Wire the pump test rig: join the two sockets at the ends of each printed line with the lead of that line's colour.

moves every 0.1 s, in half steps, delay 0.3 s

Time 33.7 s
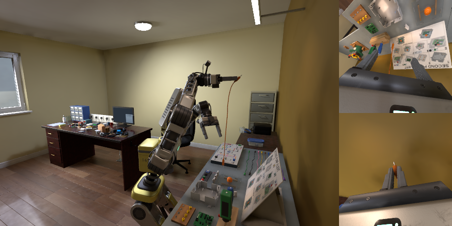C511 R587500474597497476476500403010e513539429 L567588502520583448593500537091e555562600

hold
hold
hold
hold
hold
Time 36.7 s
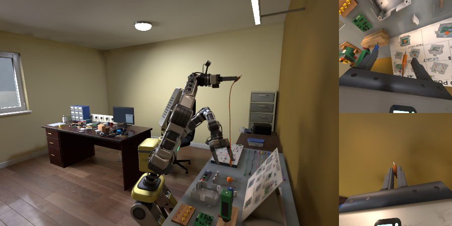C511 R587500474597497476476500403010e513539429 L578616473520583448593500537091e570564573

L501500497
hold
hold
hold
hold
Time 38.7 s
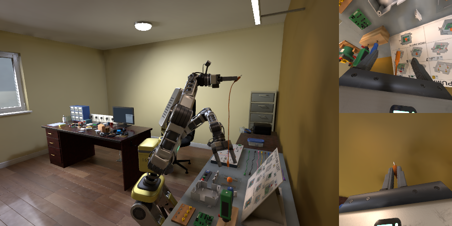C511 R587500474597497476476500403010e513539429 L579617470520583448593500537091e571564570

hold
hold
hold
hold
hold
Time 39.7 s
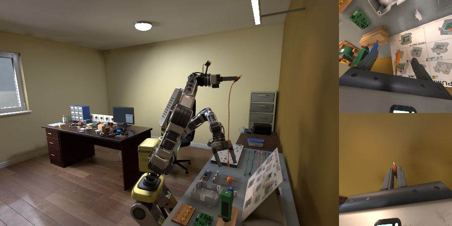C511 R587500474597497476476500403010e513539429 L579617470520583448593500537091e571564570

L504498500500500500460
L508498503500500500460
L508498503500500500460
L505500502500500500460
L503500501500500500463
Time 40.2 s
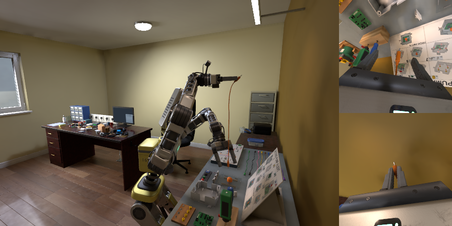C511 R587500474597497476476500403010e513539429 L580617470520583448593500537061e571564571

hold
hold
R497528497506498504500 L503498512502504499500
R491558495515496509500 L503498523502510499500e498504525
R490584491523494514500 L503498532503514501500
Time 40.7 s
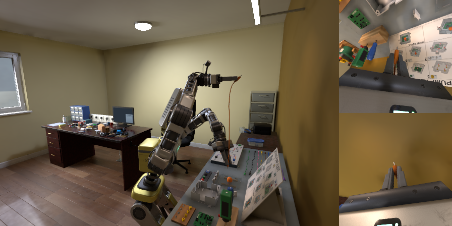C511 R587500474597497476476500403010e513539429 L580617471520583448593500537010e571565571

R487600490532494519500 L502498536504516500500
R486612488540492527500e507530451 L503498538507520501500
R484614487545492533500 L504498540507524501500
R484608487546494537500 L505496542504526500500
R487600490543496540500 L503498542504528500500
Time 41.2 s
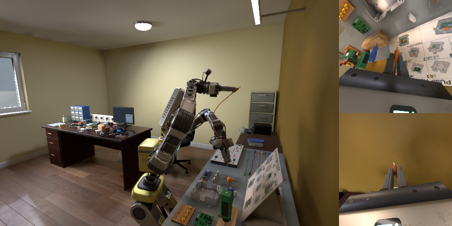C511 R584523472597516484481521404010e514546417 L581616479513585449597499524010e571568579

R488592492540498544500 L503498542505530502500
R488584492538500544500 L503496542503530503500
R491576493537500547500e512530477 L505496542503530501500
R491572493534500549500e511528480 L504494540503530501500e497516523
R491568493532500549500 L503494538501530502500e496514521
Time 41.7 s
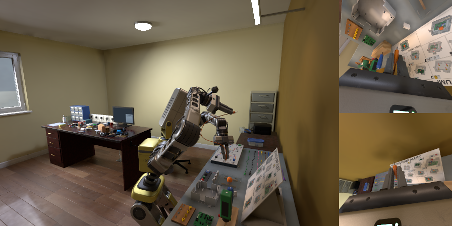C511 R580550469584554501470549418010e519556407 L582615491499587451600500497010e572576589

R491566493530500550500 L503492538498530501500
R491564493531502552500 L502492540499532503500
R491562495529502553500 L502490540499530503500
R492562492525502553500 L501488539496530502500
R492562492525502553500 L501488539496530502500
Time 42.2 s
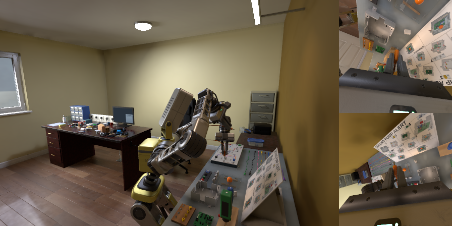C511 R578567467555581520448552432010e523565402 L583614500485587453596501472010e571581595

R491564493523500553500e519540490 L501488539497528503500
R491566493523500553500e518542490 L500486537494526502500
R491566495521502554500e520550491 L500486535494522502500
R491568493519500555500e521552493 L501486532496520502500
R491566493517500549500e517548495 L502486530496516502500
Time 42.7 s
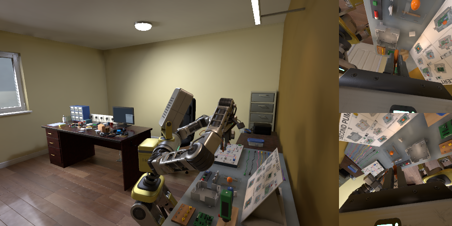C511 R575584465510591541424534444010e529576399 L583610511471585456584501446010e570585598

R491560495515500541500e513546495 L501488528496514502500
R493550494511500532500e512538497 L499490522496510502500
R496540495508500523500e505528496 L499490518498508501500
R497522497503500512500
hold
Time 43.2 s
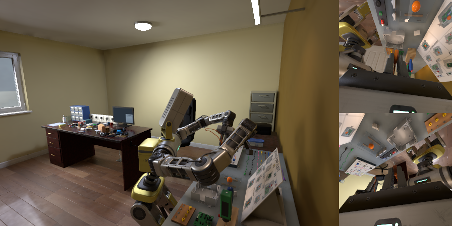C511 R573602464472578555415506448010e534589398 L583607519462582458574500433010e569586601

R500500500 L500500500
R500500500500500500500
hold
hold
hold
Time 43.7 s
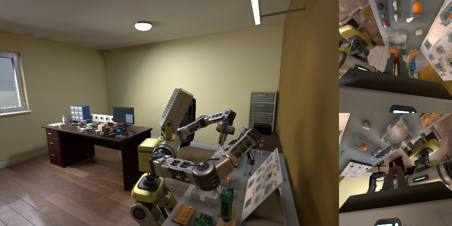C511 R572606463465575557415500448010e534591397 L583606521461582458573500431010e569586601

hold
B497500504
B493500512
B487500521
R499498503 L499500503498500501500 B482500529
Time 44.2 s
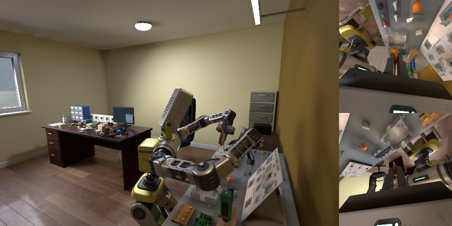C511 R572606463465574557415500448010e534591398 L583606521461582458573500431010e568586601

B477499536
R499500503 B473499544
B469498551
R501500502 B465498557
B461498563
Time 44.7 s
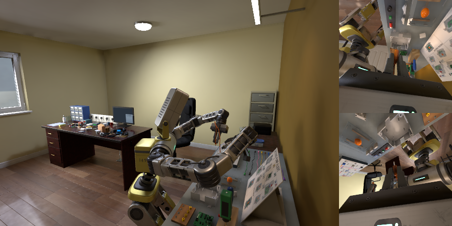C511 R568606474459574553421500439011e537591406 L573606533465582454579500439010e546587613

L498498501 B458498569
B456497573
B454496576
B452496579
B450496581
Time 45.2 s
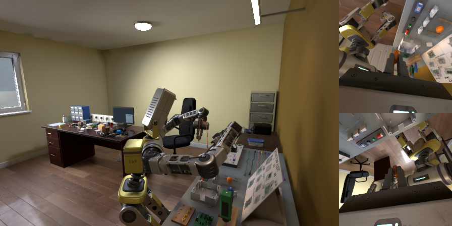C511 R553606497448574542437500422011e539591424 L544606555477582447591500460010e498587627

R498500501 L498500501 B449496582
B450496582
B451496582
B452497580
B453497577
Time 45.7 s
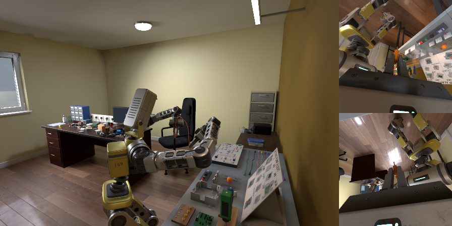C511 R527606520438574524463500407011e535591446 L500606572494582443599500489010e434587626

B455497574
B457497570
B460498565
B464498559
R502500499 B468498553
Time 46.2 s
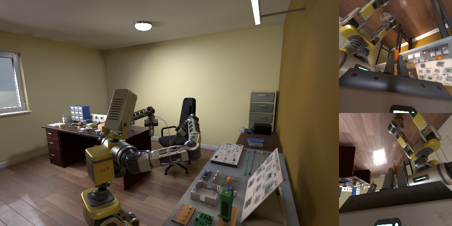C511 R493606534433574504495500400011e526591465 L451606576513582444598500521010e377587609

B472499546
L502500499 B476499539
L503500501 B481499531
R502500499 B486500523
B492500514
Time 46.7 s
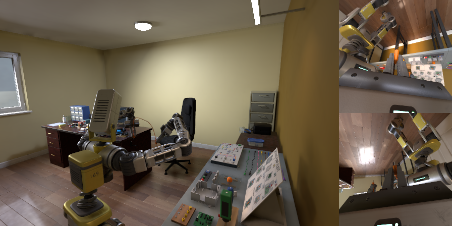C511 R473606537434575492512500401011e517591476 L424606570522582447592500538010e343587588

L502502499
B502500501
B507500500
R500500500 L499500503 B513500500
B520500500
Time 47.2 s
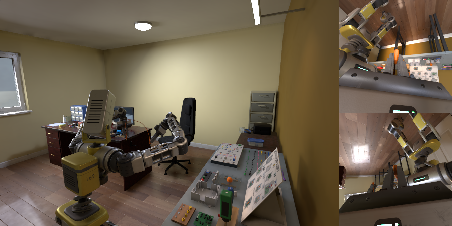C511 R466605537434575488518500402011e514591478 L416606568525582448590500544010e336587583

B526500500
B531500500
B536500500
B541500501
B545500501
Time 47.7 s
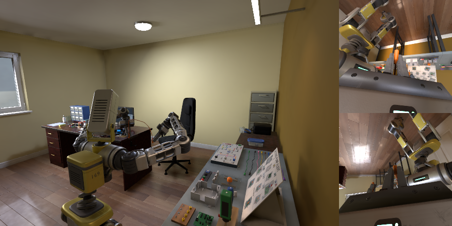C511 R472605545434575488518500402011e521591488 L422606576525582448590500544010e343587593

B550500500
B554500500
B558500500
B562500500
B565500500
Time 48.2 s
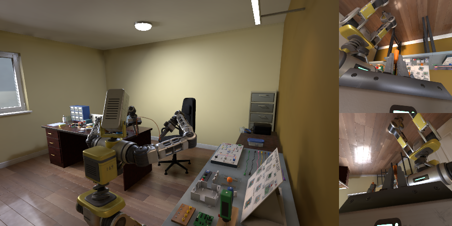C511 R487605569434575488519500402011e535591509 L437606599526582448590500544010e357587614

B567500501
B569500501
B571500500
B573500500
B574500500
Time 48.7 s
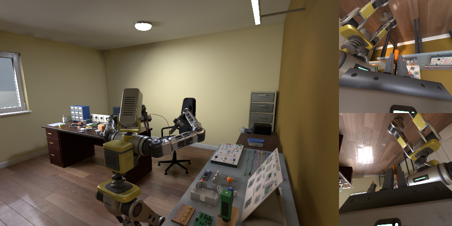C511 R506605599434575488519500402011e554591540 L456606629526582448590500544010e376587644

B574500501
B573500501
B572500500
B571500500
B570500500
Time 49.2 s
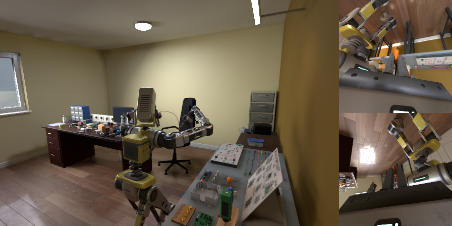C511 R526606629434574487519500402011e576591574 L475606660526582448590500544010e397587677

B568500500
B566500500
B563501501
R500500500 B559501501
B555500500
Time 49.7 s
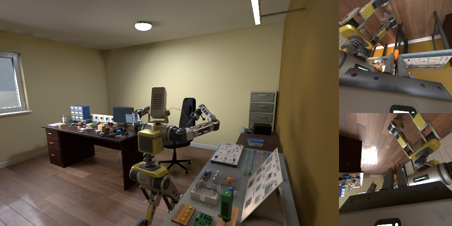C511 R546606662434574487519500402011e597591605 L496606692526582448590500544010e418587709

B551499500
B547500500
B543500500
B537500500
B532500500
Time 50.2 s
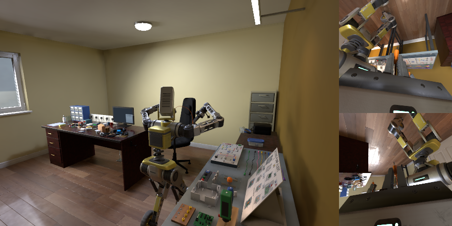C511 R563606687434574487519500402011e613591630 L513606718526582448590500544010e434587734

B527500500
B521500500
B515500500
B509500500
hold
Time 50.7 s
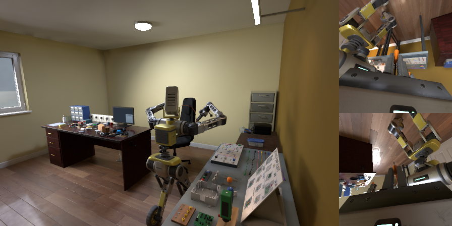C511 R573606703434574487519500402011e622591645 L522606733526582448590500544010e443587748

hold
hold
B501500498
B503500494
B505500487
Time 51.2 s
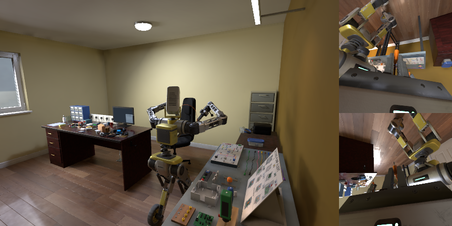C511 R574606705434574487519500402011e623591646 L524606736526582448590500544010e444587750

B507500479
B509500472
R502500499 L502500499 B511500465
B513499458
B516499452
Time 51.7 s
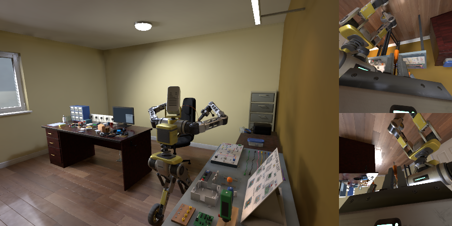C511 R579606704434575491514500401011e625591641 L530606736523582447592500540010e452587756

B518499447
B519499442
B520499436
R501500497 L502500499 B521499432
B523498428
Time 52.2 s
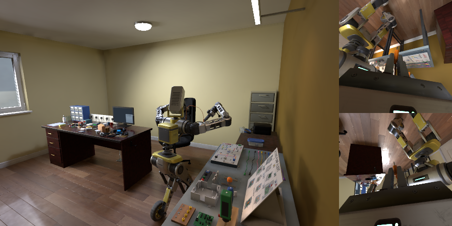C511 R594606696433574502497500400011e628591625 L552606736513582444597500523010e481587770

B524498424
B525498421
B526498419
B526498418
B526498417
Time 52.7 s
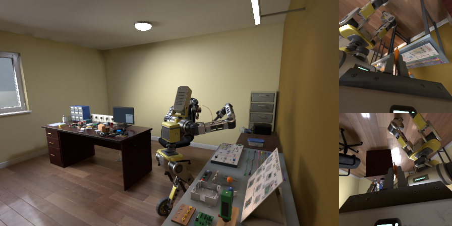C511 R614606678436574520470500405011e628591600 L584606728498582442600500496010e526587780

B527498416
B527498416
B526498417
B526498419
B525498421
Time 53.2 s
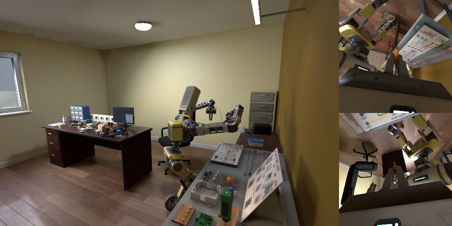C511 R630606651446574539442500419011e619591573 L618606709480582446594500465010e578587776

B524499424
B523499427
B522499431
B521498435
B520499440
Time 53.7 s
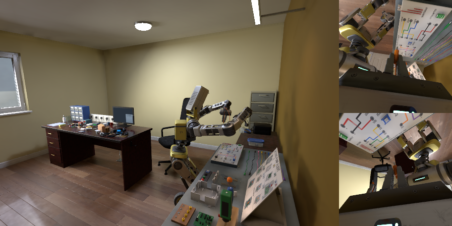C511 R637606623460574553420500440011e603591552 L642606681465582454579500439010e624587758

B518499445
R501500502 B515499451
B513499457
B512500463
B510500470
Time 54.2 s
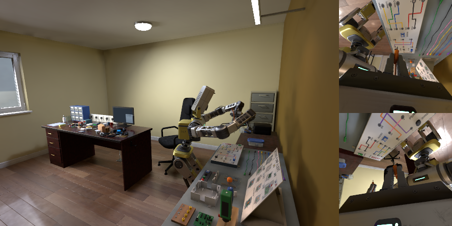C511 R636606600473574561408500460011e588591539 L655606656455582464563500422010e653587735

R501500502 L501500502 B507500477
B505500484
L499500503 B503500491
L501500502
hold
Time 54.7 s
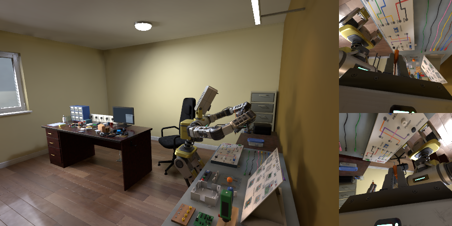C511 R634606589481574564404500471011e580591535 L659606642451582469553500415010e665587723

hold
hold
hold
hold
hold
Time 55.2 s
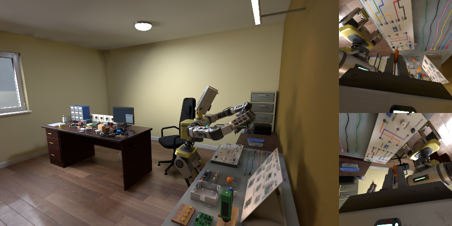C511 R634606588481574564404500472011e579591535 L659606641451582470552500415010e666587722

hold
hold
B506500500
B517500500
B525500500
B521500500
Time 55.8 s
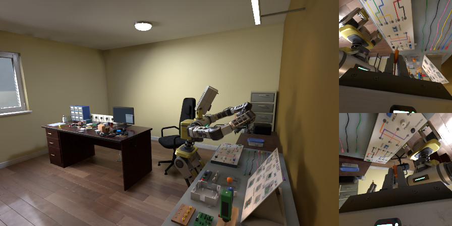C511 R635605588481575564404500472011e580591534 L660605641451582469552499415010e667587722

hold
hold
hold
hold
hold
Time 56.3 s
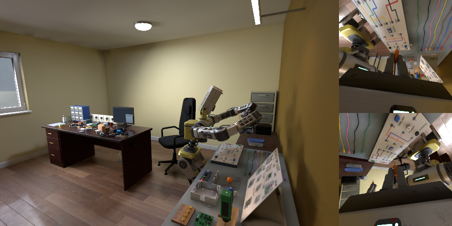C511 R641606584481574564404500472011e587591531 L667606637451582470552500415010e674587718

hold
R497516503500494500500 L481516497
R495536509497486499500 L463536494
R494550511497480499500 L448552490
R493556514497474499500 L438562487
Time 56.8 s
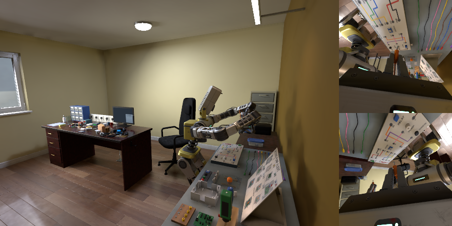C511 R641607585480575564404500470011e587592531 L665607637451582470552500415010e673587719

R491562515497466499500 L429568487
R491566515496462500500e530522515 L423572487e501516506
R491570515498460501500e532522519 L416570486499500503500e503512497
R491570515501458502500e532530519 L410562484
R494574511503460503500e535538522 L404550480
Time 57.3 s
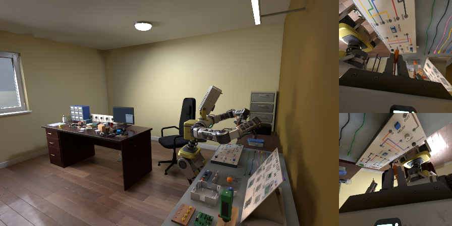C511 R638624589463576553418499443011e593598533 L645626633451582470552500415010e673593721

R495576509504462505500e534526523 L401540477
R494574507504468505500 L408546478
R498566505503478503500e520516517 L420556482
R499560503503490501500 L450566489
R500550500 L478570494
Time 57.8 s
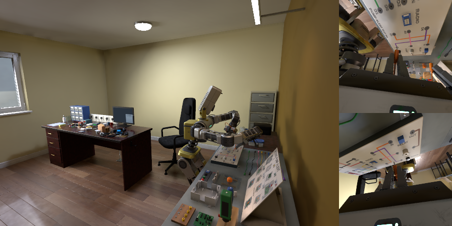C511 R637643591445573540441499420011e602606539 L622639628450581470552500415010e677594712

R500540500500500500500 L495562498
R500530500 L500546500
R501516502 L503524501500500500500
R500506500 L502508499
hold
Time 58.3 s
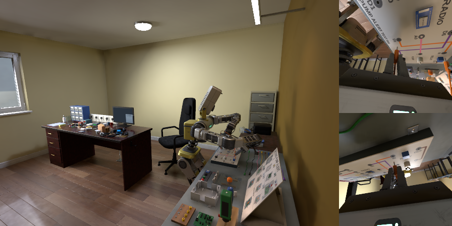C511 R637655592442572538445500417011e603611541 L615655627450581469552500415010e679601705

hold
hold
hold
hold
hold
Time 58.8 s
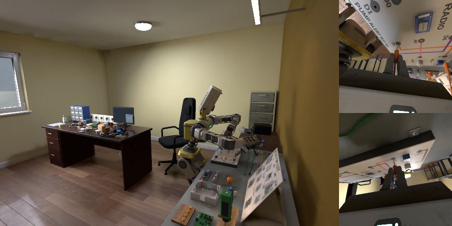C511 R637656592442572538445500417011e603612541 L615656627450581469552500415010e679601705

hold
hold
R500504500498500501500 L503504501
R503510501496500502500 L503510503498500501500
R503512501496500502500 L503510501
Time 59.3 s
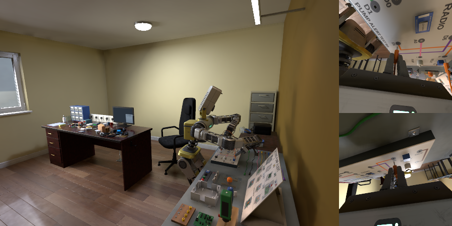C511 R637656592442572538445500417011e603612541 L615656627450581469552500415010e679601705

R502510499 L500510500
R500510500 L500510500499500498500e500494496
R500510500 L500510500e499496498
R500512500 L500512500
R500512500 L500512500
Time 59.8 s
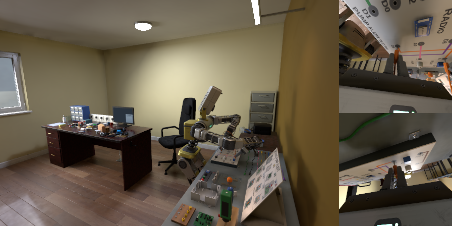C511 R637659592442573537444497417011e604612542 L615659627450581469552499415010e679602706

R500514500 L500510500
R500518500e503500503 L500514500
R500518500 L500516500
R500522500 L500518500
R499524498 L500520500
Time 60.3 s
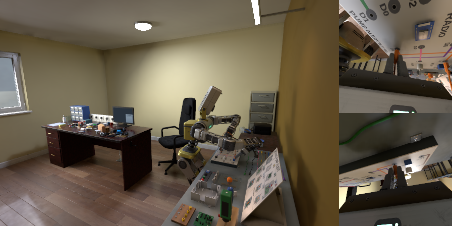C511 R637661592441572537445498417011e604614542 L615661627450580468552499415010e679603706

R499524498 L503518501
hold
R502502499500500500500 L502500499500500500500
R500500500497500499500 L502502499502500499500
hold
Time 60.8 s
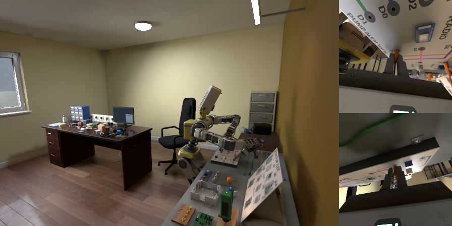C511 R637662592441572537445498417011e604614542 L615662627450580468552498415010e679604706

R499500498499500498500
hold
hold
hold
R499504498497500499500 L501502502
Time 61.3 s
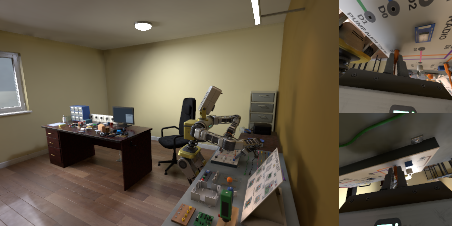C511 R637662592442572537445498417011e604614542 L615662627450580468552499415010e679604706

R499510498497500497500
R499514498498500496500
R499520498
R499524498
R499526498497500497500
R497524499
R498520501
